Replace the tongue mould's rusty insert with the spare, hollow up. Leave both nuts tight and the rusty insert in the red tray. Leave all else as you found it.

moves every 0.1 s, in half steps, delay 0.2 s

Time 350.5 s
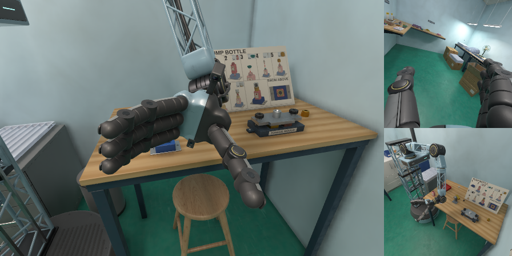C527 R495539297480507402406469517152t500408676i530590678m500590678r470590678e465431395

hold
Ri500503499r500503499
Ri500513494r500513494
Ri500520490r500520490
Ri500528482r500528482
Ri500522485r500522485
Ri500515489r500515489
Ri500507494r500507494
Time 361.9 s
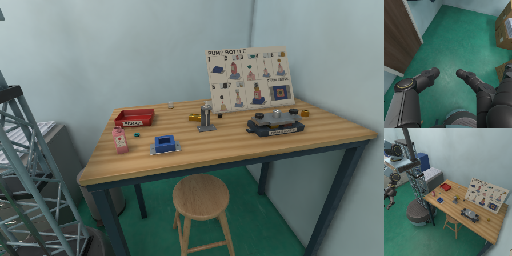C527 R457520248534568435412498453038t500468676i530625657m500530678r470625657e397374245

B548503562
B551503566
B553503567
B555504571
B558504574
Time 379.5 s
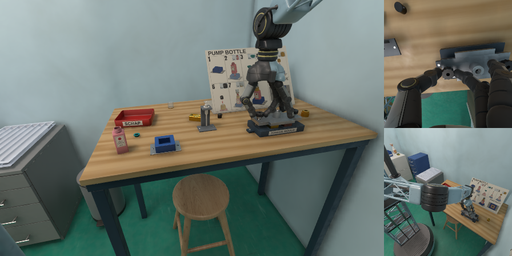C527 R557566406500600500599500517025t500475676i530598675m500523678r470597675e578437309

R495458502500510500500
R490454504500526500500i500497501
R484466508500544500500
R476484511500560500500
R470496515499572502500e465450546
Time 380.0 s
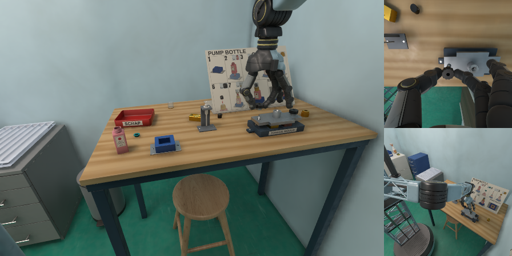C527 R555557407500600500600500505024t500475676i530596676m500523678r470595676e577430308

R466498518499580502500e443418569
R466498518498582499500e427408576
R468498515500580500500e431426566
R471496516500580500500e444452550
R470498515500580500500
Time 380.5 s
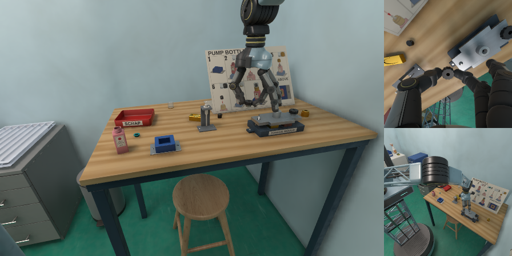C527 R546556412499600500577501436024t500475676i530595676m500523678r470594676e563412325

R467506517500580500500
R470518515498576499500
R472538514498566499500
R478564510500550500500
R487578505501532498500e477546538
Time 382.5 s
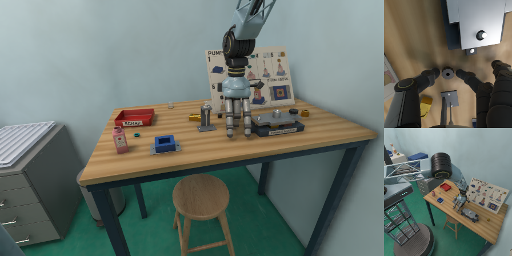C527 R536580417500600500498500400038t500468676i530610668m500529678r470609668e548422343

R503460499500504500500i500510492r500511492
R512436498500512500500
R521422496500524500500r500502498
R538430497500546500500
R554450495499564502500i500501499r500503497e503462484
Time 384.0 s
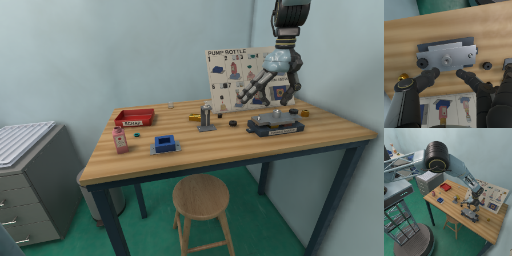C527 R577559414500600500401500516038t500468676i530624657m500529678r470622659e551408336

R557502494498566499500e513520495
R544508494498550499500e523526486
R525518497501530498500e526530485
R511524500501514498500e521528487
R503516499
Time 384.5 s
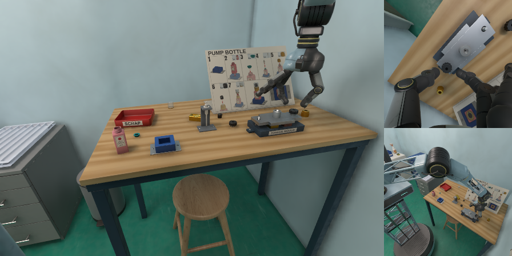C527 R591560413499600500425500566038t500468676i530624657m500529678r470622659e555414334

hold
hold
hold
R500502500
R497512501
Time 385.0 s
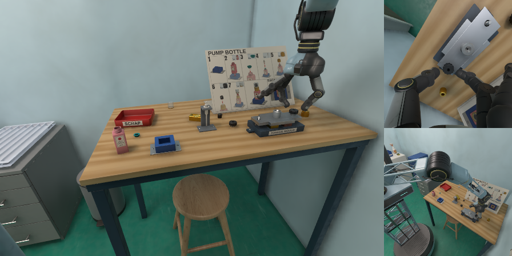C527 R592562413500600500426500567038t500468676i530624657m500529678r470622659e556417333

R497520501e507520499
R497522501e512522492
R500518504e512522492
R498510530e509538499
R496504557502500501500e505552504
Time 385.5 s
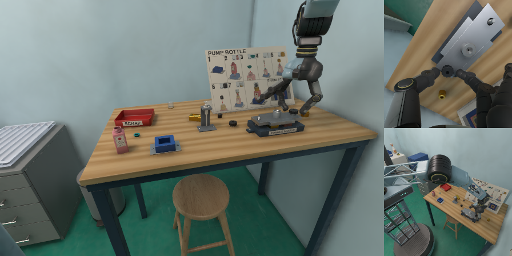C527 R591567413500600500426500567038t500468676i530624657m500529678r470622659e558421333

R482502558e495542511
R463500543e485518520
R445498518t500504499e486488512
R439498490t500505499e490464504
R454498459t500502499e500450489
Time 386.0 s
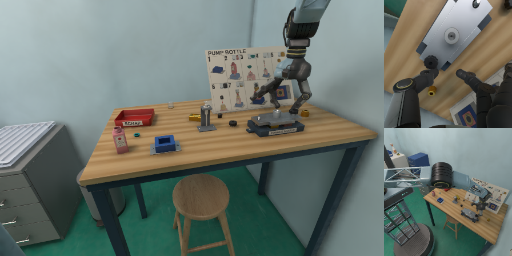C527 R585567425500600500426500567039t500468676i530624657m500529678r470622659e557429336

R477498441e512452477
R511498442e522468468
R536500455t500498501
R552500485t500497501
R557500515t500495502
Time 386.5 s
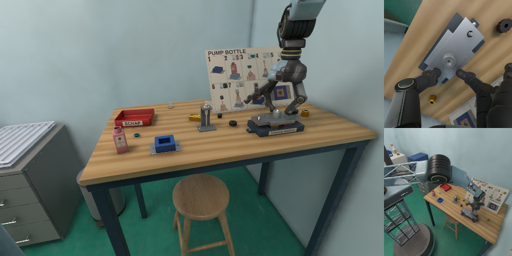C527 R582567413500600501426499567034t500472675i530624657m500529678r470622659e560419330

R548498546
R525498560
R490500554t500504499
R463498541t500505499
R447498517
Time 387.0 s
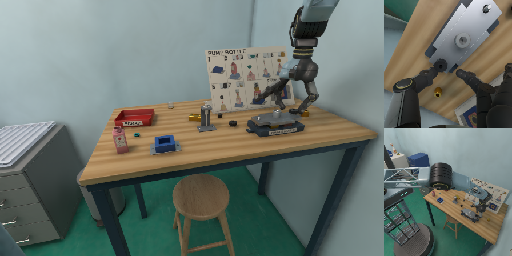C527 R590567422499600500426499567042t500464677i530624657m500529678r470622659e560430333

R438500492t500506499
R452498458
R478498439
R511498442t500499500
R534500456t500498500
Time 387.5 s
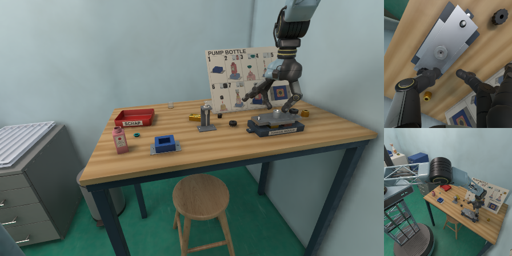C527 R579567420500600501426500567035t500471676i530624657m500529678r470622659e557424335

R551500487t500497500
R557500515t500495501
R551498545
R526500563t500501500
R490500554t500503499
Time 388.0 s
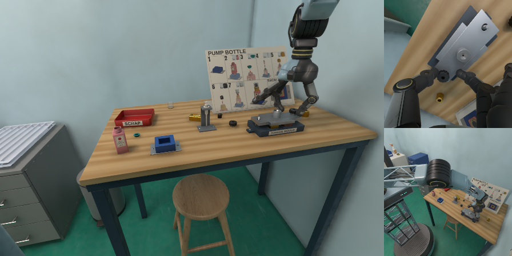C527 R590567416500600500427499568042t500464677i530624657m500529678r470622659e562426330

R463498541t500505499
R447496517t500506499e477482525
R439500490t500507499
R452500458t500504499
R475498440
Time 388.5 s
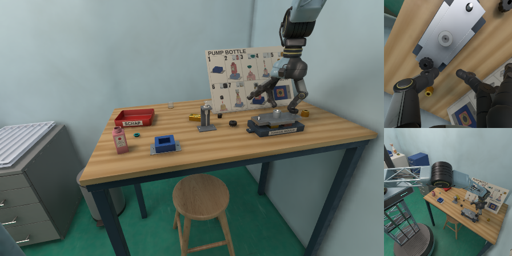C527 R583567425500600501426499567038t500469676i530624657m500529678r470622659e558429335

R511498442t500499500
R534500456t500498501
R549500486t500496501
R556498517t500495501
R548498546t500496501
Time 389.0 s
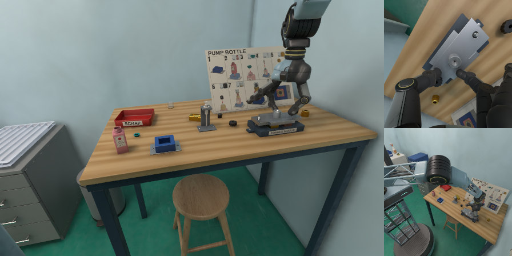C527 R584567412500600500426500567035t500471675i530624657m500529678r470622659e561421329

R526500561
R490500554t500504500
R463498541t500505499
R447498517t500506499
R438500492t500507499
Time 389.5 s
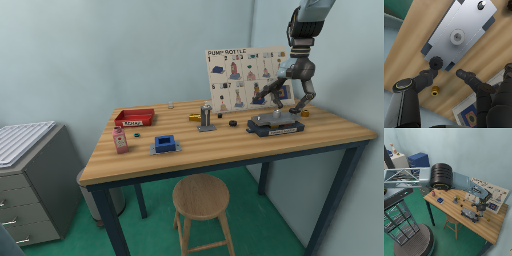C527 R588567424500600501426499567043t500464677i530624657m500529678r470622659e559430334

R448500459
R475498440t500501500e506448481
R511498442t500499500
R536500455t500498500
R557500478t500496501
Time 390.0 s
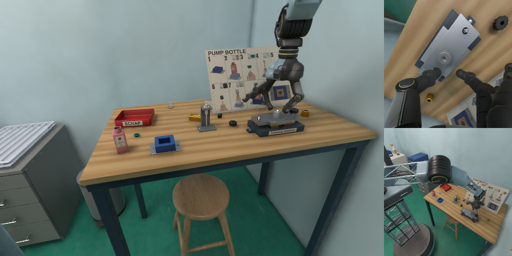C527 R580567415500600501426500567033t500473675i530624657m500529678r470622659e559419332

R567500500t500494501
R549498512
Rt500498500
Rt500499500
Rt500501500
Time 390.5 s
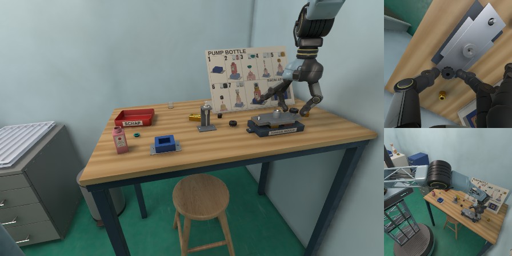C527 R591567413499600500426499567039t500468676i530624657m500529678r470622659e563424328

R500502504t500501500
R500502530
R496500555
R482498558
R462500545
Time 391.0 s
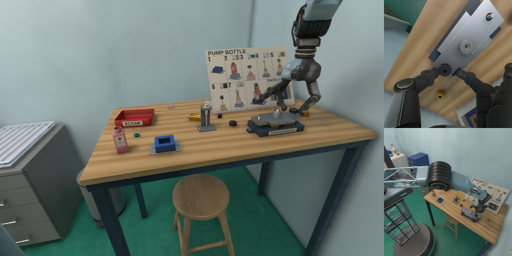C527 R591567419500600500426499567041t500465677i530624657m500529678r470623659e561428331

R445498516t500505499
R440498488
R455500457t500503499
R480500439
R511498442t500499500
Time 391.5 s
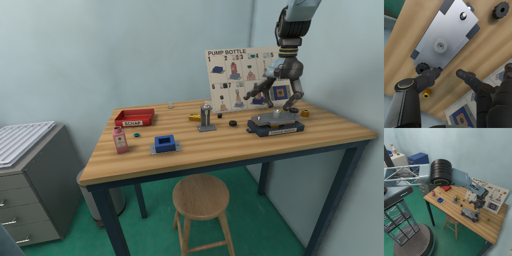C527 R579567421500600500426500567035t500471675i530624657m500529678r470623659e557424334

R534498456t500497501
R550500484
R557500515t500495501e508534501
R549500544t500496501
R524500562t500501500
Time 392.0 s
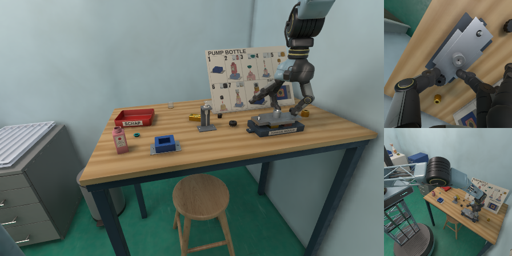C527 R587567413500600500426500568040t500466676i530624657m500529678r470623659e562422329

R490500554t500504500
R463498543t500505499
R441498523t500507499
R426500500t500508498
R442500458t500506499
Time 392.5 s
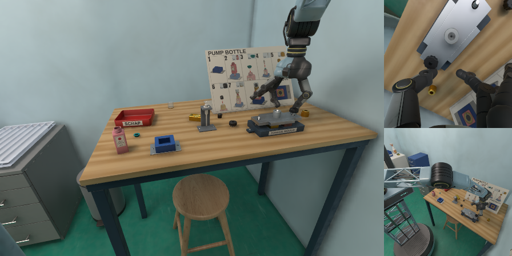C527 R585567425500600501426499567040t500466676i530624657m500529678r470623659e557429335

R477496432t500502500
R519498428t500499500
R548500442
R565500480
R564500512
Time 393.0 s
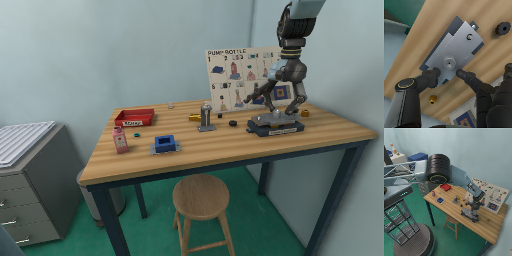C527 R582567411500600501426500567037t500469676i530624657m500529678r470623659e561418329

R541500517
hold
R500498500
hold
Rt500501500m500498500r500502498
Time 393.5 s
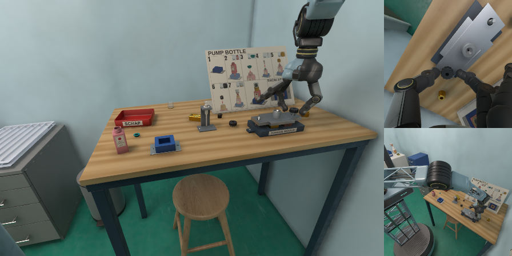C527 R591566413499600501426499567037t500469676i530624657m500529678r470623659e564424327

R500500500500498500500t500504500m500495500
R500498500500496500500m500495500
R501500498t500504500m500495500
R501500498500494500500t500504500m500495500
R500500500500462500500t500502500i500499501m500497499r500502498e503504497
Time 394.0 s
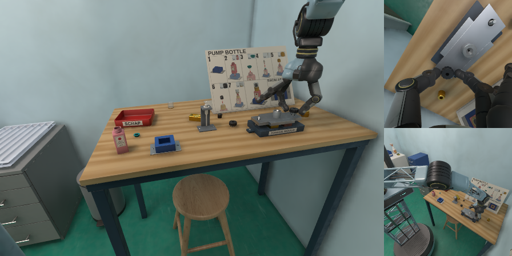C527 R591567413500600500425499566030t500472676i530624657m500525678r470622660e564424327

R500500500500430500500t500505499i500494505m500492497r500499500
R500500500501414498500t500508497i500493506m500487495r500495504e523520477
R500498500501412498500i500492506r500493505
R500498500500414500500t500510497i500492506m500486496r500494504
R500498500500414500500i500492506r500496503
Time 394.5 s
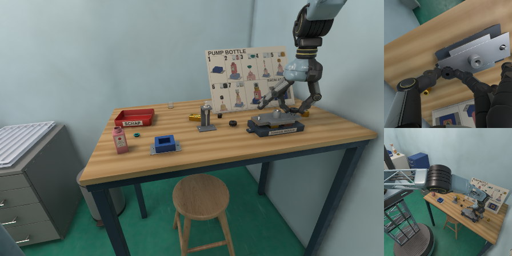C527 R591567413500600500401500510025t500474675i530618662m500522677r470614666e567428323

R500498500500416500500i500492505r500499500
R500498500500416500500i500492505m500486495r500501499
R500498500500416500500i500492505
R499498502502416501500i500492505r500503498
R499498502502416501500i500492505
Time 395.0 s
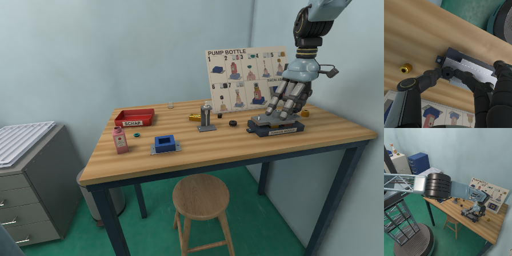C527 R591567413500600500424500435025t500474675i530606670m500522678r470604673e572433319

R499498502500416500500i500492504e505508489
R500498500501416498500
R499498502503416499500
R499498502502418501500i500497501r500503498
R497498501500418500500
